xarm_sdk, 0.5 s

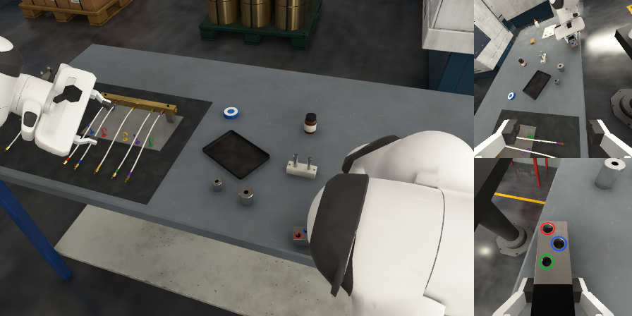R 520 -342 30, -7 70 -72, 99 10 0, 38. L 561 200 299, 21 -81 -54, -93 1 -37, 80. Camera -16 -275 824, 68 18 -71, 20 -98 -6
right.set_servo_cartesian([519.9, -342.3, 30.0, -179.8, -44.3, 95.7])
right.set_gripper_position(403)
left.set_servo_cartesian([561.3, 199.7, 299.3, -145.6, -48.7, -117.7])
left.set_gripper_position(850)

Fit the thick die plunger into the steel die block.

right.set_servo_cartesian([543.1, -346.0, 84.0, -192.5, -45.2, 104.1])
right.set_gripper_position(298)
left.set_servo_cartesian([609.3, 90.4, 258.1, -152.3, -52.8, -108.9])
left.set_gripper_position(425)
